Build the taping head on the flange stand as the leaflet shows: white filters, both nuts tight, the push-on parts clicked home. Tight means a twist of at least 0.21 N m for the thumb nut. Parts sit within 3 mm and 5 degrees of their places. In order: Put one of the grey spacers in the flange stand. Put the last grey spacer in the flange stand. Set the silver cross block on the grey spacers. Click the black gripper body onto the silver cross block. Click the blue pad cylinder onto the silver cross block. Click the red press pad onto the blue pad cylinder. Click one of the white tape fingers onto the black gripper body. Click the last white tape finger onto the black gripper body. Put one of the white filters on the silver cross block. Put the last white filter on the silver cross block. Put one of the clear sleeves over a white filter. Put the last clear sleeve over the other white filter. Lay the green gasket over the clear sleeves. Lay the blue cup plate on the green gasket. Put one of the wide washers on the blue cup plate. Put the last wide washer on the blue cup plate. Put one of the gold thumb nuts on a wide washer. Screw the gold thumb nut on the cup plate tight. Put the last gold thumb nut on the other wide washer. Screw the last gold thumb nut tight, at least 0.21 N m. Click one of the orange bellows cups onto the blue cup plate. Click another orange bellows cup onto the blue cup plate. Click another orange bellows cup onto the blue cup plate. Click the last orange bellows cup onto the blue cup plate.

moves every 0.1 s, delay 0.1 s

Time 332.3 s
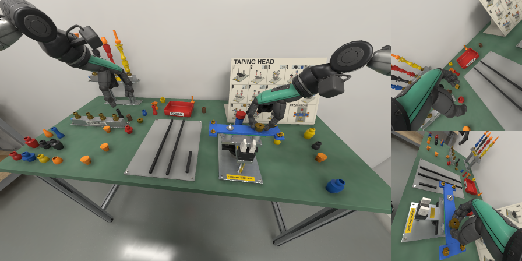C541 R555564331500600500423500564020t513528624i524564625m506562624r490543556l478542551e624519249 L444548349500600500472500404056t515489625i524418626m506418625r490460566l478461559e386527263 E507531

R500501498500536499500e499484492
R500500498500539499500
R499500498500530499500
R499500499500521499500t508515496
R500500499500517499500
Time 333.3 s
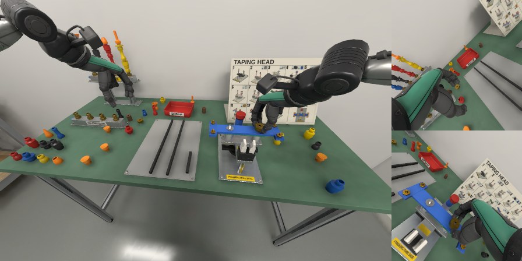C541 R555565331499600500496500600020t513529624i524565625m506564624r490543556l478542551e621510250 L444548349500600500472500404056t515489625i524418626m506418625r490460566l478461559e386527264 E507531

R499500499500518499500
R499500499499518499500
R500499500500496500500
hold
hold
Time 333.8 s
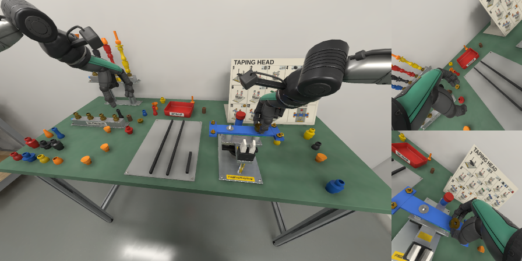C541 R555565331499600501508499600020t515529624i524565626m506563624r490543556l478542551e620509251 L444548349500600500472500404056t515489625i524418626m506418625r490460566l478461559e386527264 E507531

Ri498488497m500496499
hold
R499500500500502499500t507520493i497485495m500493498
R498500499500509499500t508532486i497479492m500487495r500500501
R498500499499516499500t509536483i497477491m500486494e488488510
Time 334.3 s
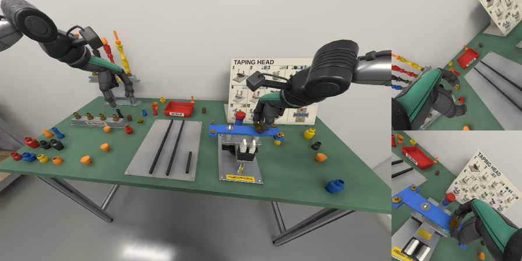C541 R555565331499600501510499600020t515529624i523565626m506563624r490543556l478542551e619508252 L444548349500600500472500404056t515489625i524418626m506418625r490460566l478461559e386527264 E507531

R498500499499519499500t509537483i497475491m499484493r500501500
R498500499499520499500t510537482i496475490
R498500499499520499500t511537482m499483492
R498500499499520499500
R498500499500519499500t514537482i492476489
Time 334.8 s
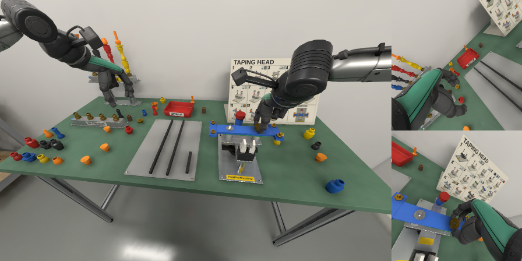C541 R555565330500600500545500589016t511531623i529563626m505562624r490543556l478542551e612503258 L444548349500600500472500404056t515489625i524418626m506418625r490460566l478461559e386527264 E507531

R498499500500519499500e483490512
R498499500499520499500t516536482i491474488
R498499500499518499500
R498499500500511500500
R498499500500505500500
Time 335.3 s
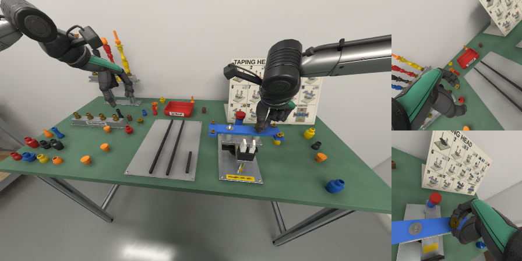C541 R554565330500600500569500573015t510532623i528563626m505561624r490544556l478542551e606500263 L444548349500600500472500404056t515489625i524418626m506418625r490460566l478461559e386527264 E507531

Rt518536482i492473488m500486494
hold
R498499500499502499500
R498499500499507500500i497472488m501488494
R497499501500513500500
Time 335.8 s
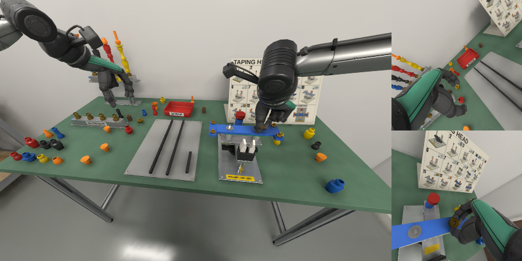C541 R554565330500600500571500570017t516530623i521566626m504558623r490543556l478542551e604500264 L444548349500600500472500404056t515489625i524418626m506418625r490460566l478461559e385527264 E507531

R497499501500515500500i499472488m501491495
R497499502500516499500
R497499502500516499500t511537481i496471487e484495510
R497499503500516500500i493470487m501493497
R497499503500516500500i492469486
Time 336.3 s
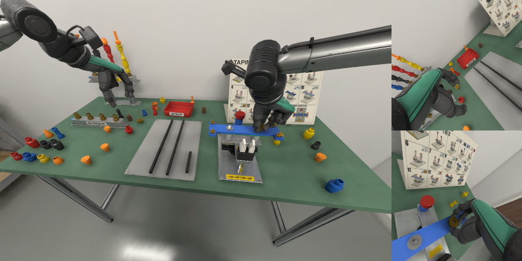C541 R554566330500600500588500547014t514532623i528565626m505557622r490543556l478542551e598499268 L444548350500600500472500404056t515489625i524418626m506418625r490460566l478461559e386528264 E507531

R497499503500515500500
R497499503499510500500t515536482i494470487
R498499503500504500500
Ri500472488
hold
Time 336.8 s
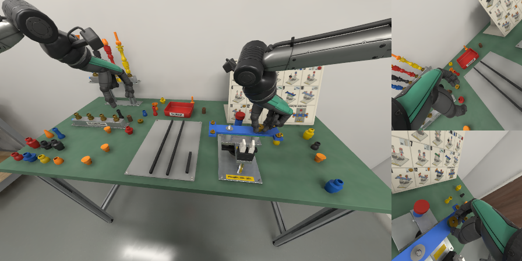C541 R554566329500600500594500534014t515532623i521566626m506557623r490543556l478542551e596499270 L444548350500600500472500404056t515489625i524418626m506418625r490460566l478461559e386528264 E507531

R499500502500500500500
Rt512535482i504475490m500494497
hold
Ri503474490m500496499
Rt509534483i501472489m500498500
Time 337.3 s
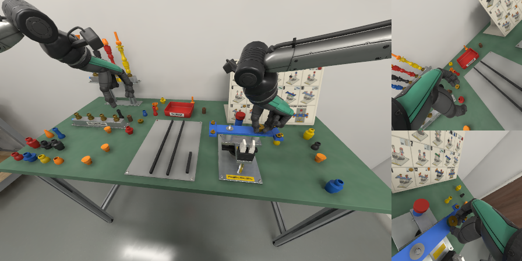C541 R554566329500600500594500535011t517533623i519566626m505553621r490544556l478542551e596499270 L444548350500600500472500404056t515489625i524418626m506418625r490460566l478461559e386528264 E507531

R499500505i500471488m501501501
hold
R499500506t505518493i500484495m500501500
R497499509500498500500t500499500i497499500m499499500
R496499509500497500500i497501500m499500500
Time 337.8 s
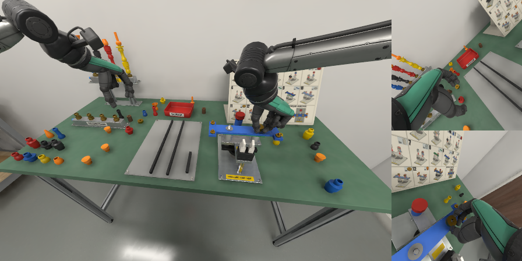C541 R554566329501600499594499535012t515533623i521567626m506553622r490544556l478542551e596499271 L444548350500600500472500404056t515489625i524418626m506418625r490460566l478461559e386528264 E507531

R497499507t502499500i499502500m500501500
R498499506500497501500t503499500i499502500m500502500
R498499505t503499500i499502500m500502500
R498499504500488500500t503495500i499505500m501508501r500499501l500499501
R498499504500472500500t502492500i502506499m501515501r500499502l500500503
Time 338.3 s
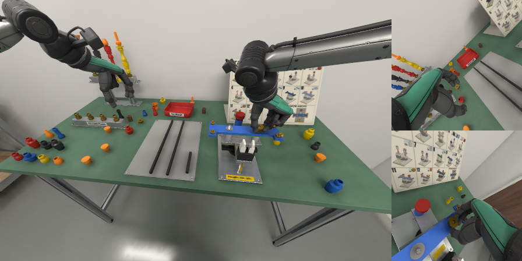C541 R554566330500600499590500543021t516528623i520571626m505558623r490543556l478541551e598499269 L444548350500600500472500404056t515489625i524418626m506418625r490460566l478461559e386528264 E507531

R499499504500459501500t500492501i503504499m502517502r500498503l500499503e529504478
R500499503500455501500t499496501i503500499m502515502r500498507l501497504e533507474
R501500500500455500500t498500501i502497500m501505502l501498505
R501499500500455500500m500498501l500500503
R501500500500454501500t499501500r500500502l500501503e531521473
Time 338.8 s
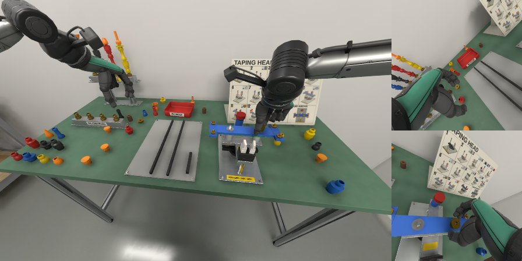C541 R554565330501600499535501594036t515522624i523572625m507575626r490541564l478539557e614505257 L444548350500600500472500404056t515489625i524418626m506418625r490460566l478461559e386528264 E507531

R501500501500454501500r500500502
R501500500500455501500t500505500i500495500m500496500l501499502
R501500501500455501500m500495500
R501499501500465500500i500494500m500495500e510512490
Rt500504500i500494500m500495500
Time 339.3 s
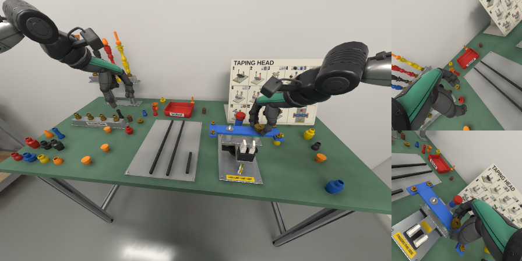C541 R554565331501600499460501592026t515526625i523567626m506568625r490541566l479539560e623514248 L444548350500600500472500404056t515489625i524418626m506418625r490460566l478461559e386528264 E507531

Rt500499500i500495500m500495500
R500500500500502500500i500499500m500494500
Rt500509497i500495498m500496498
R501500499500502500500t502526492i499489496m499491495r500500497l500501498
R501500499500502500500t503531489i498486495m499488494l501500497
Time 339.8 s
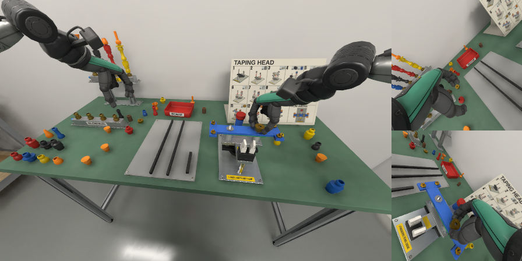C541 R554565331501600500459500591022t516527624i524563625m506565626r490541566l479539560e624514248 L444548350500600500472500404056t515489625i524418626m506418625r490460566l478461559e386527264 E507531

hold
Rt502530489i497485495m500485494r500500497l501501497
Rt503532487i497484494m500484493l501500497
Ri497483494r500500497
R501499500500504500500t504538482i497481492m499481491r500500497l500500498
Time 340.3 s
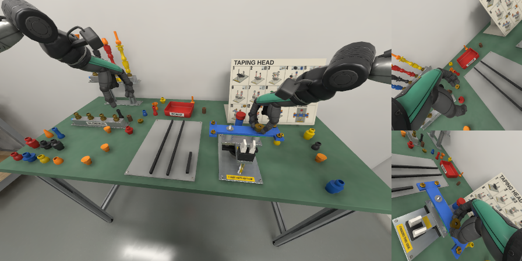C541 R554565331501600500460500592020t516529624i524563625m507565625r490540561l480539555e624514248 L444548350500600500472500404056t515489625i524418626m506418625r490460566l478461559e386527264 E507531

R501499500500511500500m498481491l500500498
R501499500500516500500r500501497
R501499500500518500500i497481493l500501498
R502499500500519500500
R502499500501519500500t509537482i497482493m500479490r499501499e493489505
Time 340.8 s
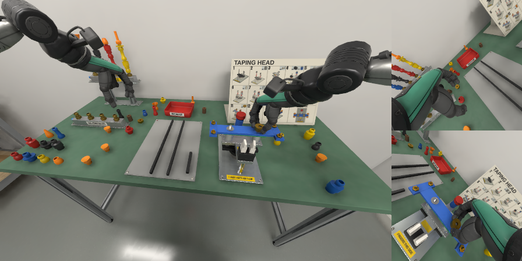C541 R554565331500600499482501598019t511530624i524561625m506566625r491541557l479540552e622512249 L444548350500600500472500404056t515489625i524418626m506418625r490460566l478461559e386527264 E507531

R503499500501519499500
R503499500500519499500t512537482i497484493r499501499l500501499
R503499500500517500500
R504499500500512500500t516537483m495477489r500501499
R504499499500509499500
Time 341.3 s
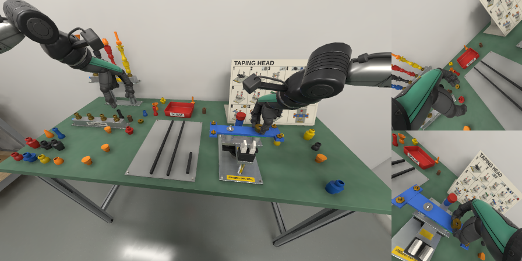C541 R554566331500600500512500599018t507531623i525560624m509567625r490542556l478541551e619508253 L444549350500600500472500404056t515489625i524418626m506418625r490460566l478461559e386528264 E507531

R504499499499508499500t518537482m496476488
R503499500500508500500i495483493m501479490
R503499500500507500500
R502499500500507500500t518536482i494482493
R502499500500507500500
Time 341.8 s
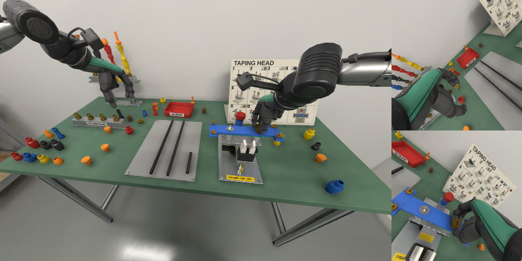C541 R554566331500600500523500597017t509531623i527561625m507566625r490543556l478541551e617507255 L444548350500600500472500404056t515489625i524418626m506418625r490460566l478461559e386528264 E507531

R502499500500508500500t519536482i494481492
R502499500500508499500
R501499499499507499500t518537481i493479491e493493504
R501499500499507500500
R502499500500506500500
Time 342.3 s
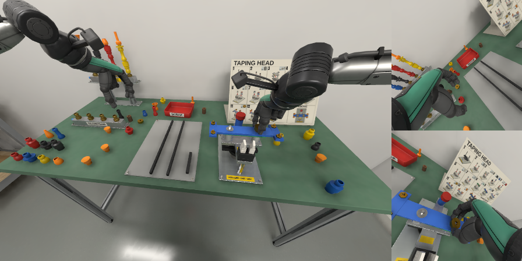C541 R554565330500600500533500595018t512531624i526563625m507566625r490543556l478541551e614505256 L444548350500600500472500404056t515489625i524418626m506418625r490460566l478461559e386528264 E507531

R502499499
Rt517538480
hold
hold
Rt507521493i500488496m498491496
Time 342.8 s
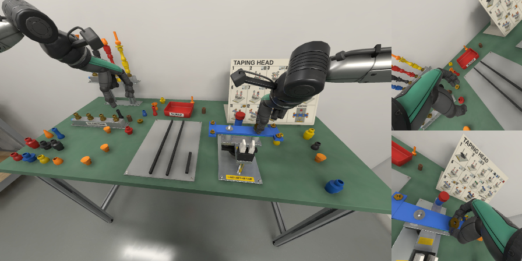C541 R555565331500600500536500593020t517529624i521565626m508563624r490543556l478541551e614504256 L444548350500600500472500404056t515489625i524418626m506418625r490460566l478461559e386527264 E507531

R499498499t499500500i501500500m500500501
R499499499t500499500i500501500m500501500
Rt500499500i499501500m501502500
Rt501499499i499502499m501502499
R499500500t501498500i499502500m501502500
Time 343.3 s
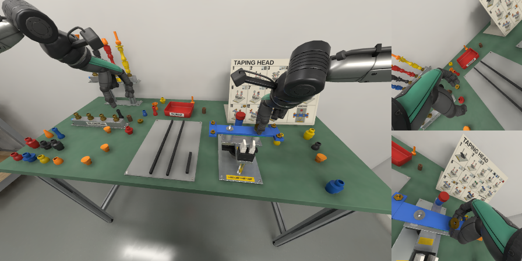C541 R555565330500600500537500593025t516527624i521568626m507566625r490543556l478541551e614504256 L444548350500600500472500404056t515489625i524418626m506418625r490460566l478461559e386527264 E507531

Rt500491500i500508500m500508500r500500503l500500502
Rt499492500i501508500m499511500r500499504l500499503
Rt499495500i502504500m499508500r500498507l501498506
Rt499499500m499502500l500499504
Rr500500504
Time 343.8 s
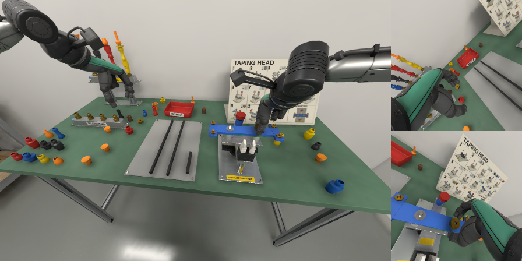C541 R554565331500600500537500593041t516519624i523575626m507576625r490541562l479540556e614504257 L444548350500600500472500404056t515489625i524418626m506418625r490460566l478461559e386527264 E507531

Rr500500502l500500502
Rr500500502
hold
R500500499r500500502l500500502
R500501499
hold
Rl501499501
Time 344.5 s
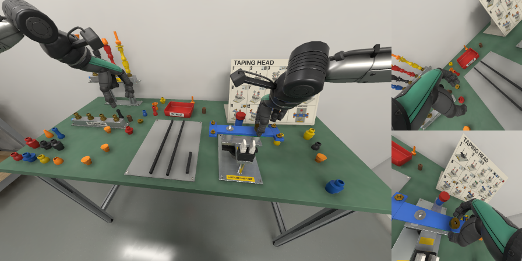C541 R555566330500600500537500593040t515519624i523574626m507575625r490541566l479539560e614504257 L444548350500600500472500404056t515489625i524418626m506418625r490460566l478461559e386527264 E507531

hold
hold
R501489500 L497500508500502500500t500498500m500501500
R505479500500499500500 L495503517500504500500t501489499i500504499m500505499r500500499l501500499
R519474499500497500500 L492514526500505500500t500497500i500501500m500502500r500500501l501500501
R535477498499494500500e521507472 L490526531500507500500t501489499i500506499m500506499r500500498l500500499
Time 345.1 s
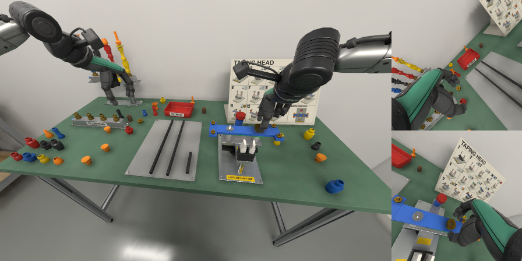C541 R558559330501600500535500594040t515519624i523574626m507575625r490541566l479539560e616504253 L442551356500600500467500406047t515483624i524420625m506421625r490460566l479461559e388528267 E507531

R546481498500492500500e525514466 L489534534500508500500t500504500i500500501m500499500r500500501l500500501
R550485498500492500500e524520467 L489536534500508500500i500499500
R551489498500492500500e522524468 L489538534501508500500i500498500r500500501
R551489498500492500500e518522469 L489539534501508499500
R551491498500492500500 L488540533501508499500
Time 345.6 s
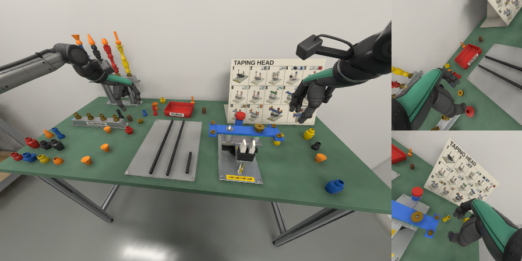C541 R583551329500600500521500598040t515519624i523574626m507575625r490541566l479539560e628514236 L436569374500600499454499411051t515486624i524420625m506420625r490460566l479461560e393532276 E507531

R551491498500492500500 L489540532501508500500
R552493498499492500500 L490539530501508500500
R552493498499492500500 L491537527501507500500
R552495497500492500500 L493531519501506500500
R552495497500492500500 L496523512501504500500
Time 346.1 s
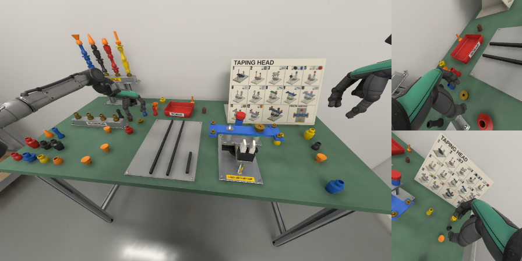C541 R611547328500600500506500600040t515519624i523574626m507575625r490541566l479539560e632524226 L431589388500600499442499418051t515487624i524420625m506420625r490460566l479461560e404540287 E507531

R550497497500492500500 L498512505
R546499498500493499500
R536503498500495499500
R524505499500496499500
R511504499
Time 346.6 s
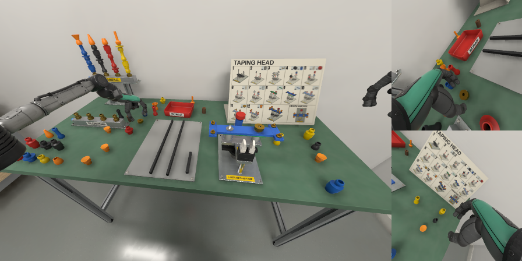C541 R632548327500600499495501600040t515519624i523574626m507575625r490541566l479539560e633527224 L430592390500600500441500419051t515487624i524420625m506420625r490460566l479461560e406541289 E507531

hold
R500499500
R500499500
L501501500
L501506500
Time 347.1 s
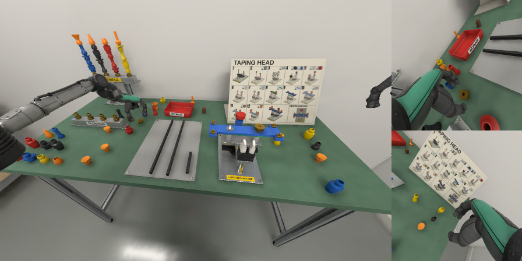C541 R633548327500600499495501600040t515519624i523574626m507575625r490541566l479539560e633527224 L430592390500600500441500419051t515487624i524420625m506420625r490460566l479461560e406541289 E507531

L501512499
L500515499
L500514500
L500509500
hold
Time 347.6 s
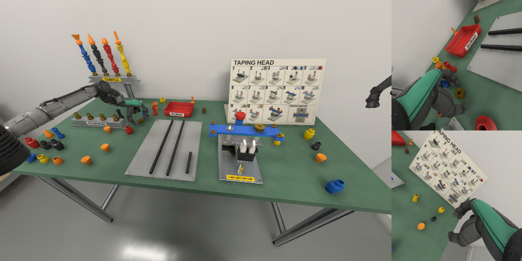C541 R633548327500600499495501600040t515519624i523574626m507575625r490541566l479539560e633527224 L431599390500600500441500419051t515487624i524420625m506420625r490460566l479461560e407544289 E507531

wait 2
L500500500t500494500i500506500m500505500
L501501500t500488500i500511500m500511500
Lt500487500i500512500m500512500
Lt500489500i500510500m500510500
L500500500t500498500i500502500m500501500
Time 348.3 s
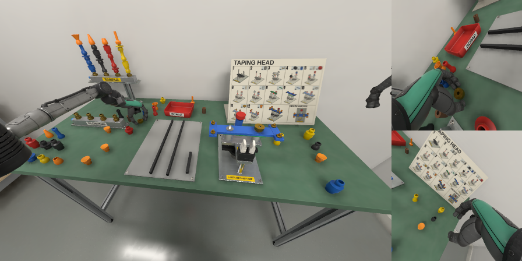C541 R633548327500600499495501600040t515519624i523574626m507575625r490541566l479539560e633527224 L431599390500600500441500419029t515475624i524431625m506431625r490460566l479461560e407544289 E507531

Lt500494498i499504499m500503499r500500497l500500498
Lt501490497i499505498m500504498l501500497
Lr500500497
Li500506498r500500497l501499497
Li499506499r500500497
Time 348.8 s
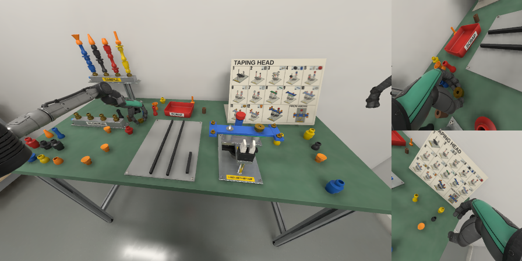C541 R633548327500600499495501600040t515519624i523574626m507575625r490541566l479539560e633527224 L431599390500600500441500419022t515471623i523433625m507435624r490460563l479461557e407544289 E507531

Lt500494499i499505499m500502500r500500497l500500498
Lr500500497l500500498
Lt501494499l500500498
Lt501495499i500504499r500499497l500499498
L500498499l500499498e499495501
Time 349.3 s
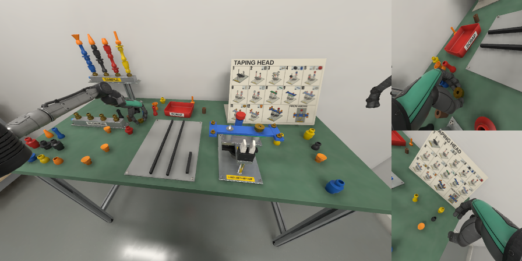C541 R633548327500600499495501600040t515519624i523574626m507575625r490541566l479539560e633527224 L431599390500600500441500419022t515472624i523434625m507435624r490460559l479460553e407544289 E507531

L503489498500499500500
L508478495500497500500t501494499r500499499l500499499
L521471488500493500500
L533469481500489500500
L541470476500487501500t501492498i499506499m500503499r499499499
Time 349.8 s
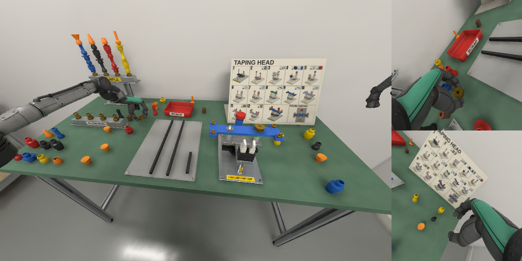C541 R633548327500600499495501600040t515519624i523574626m507575625r490541566l479539560e633527224 L437590386500600500447500415022t515472624i524434625m507435624r490459557l478458551e402538285 E507531

L544472475500486500500t501491498
L546474475500486500500m499504499r499499499e497482496
L546476474499486500500t502490498i499507499
L546476474499486500500
L546477474499486500500m500504499
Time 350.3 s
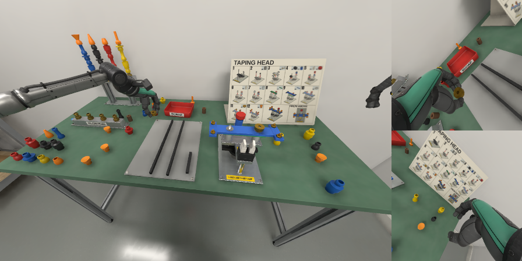C541 R633548327500600499495501600040t515519624i523574626m507575625r490541566l479539560e633527224 L463575372500600500472500404021t515471624i524434626m506436624r489458556l478458551e400530283 E507531

L547476474500487500500
L547477474500487500500e521482514
L546479474500487500500
L546479474500486500500
L547480474499486500500
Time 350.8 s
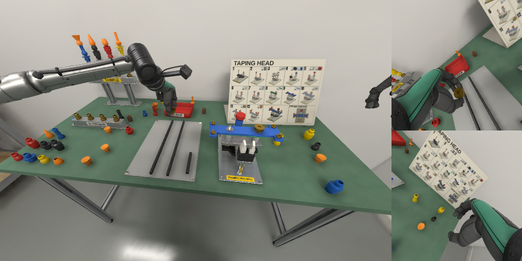C541 R633549328500600499495501600040t515519624i523574626m507575625r490541566l479539560e633527224 L485566360500600500493500400021t516472624i524434626m506436625r489458556l478458551e411522291 E507531

L548480474499487500500e539482517
Re499498500 L548481473500487500500e543480515
L548483473500487500500e547481512
L548483473500487500500
L548487472500487500500
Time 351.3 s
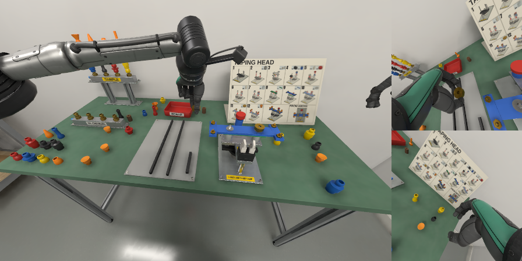C541 R633548327500600499495501600040t515519624i523574626m507575625r490541566l479539560e633526224 L512555344500600500520500402021t516472624i524434626m506436625r489458556l478458551e434512298 E507531

L548491473500487500500
L545497475500488500500
L533506481500490500500e540497499
L519512488500493500500
L507510495
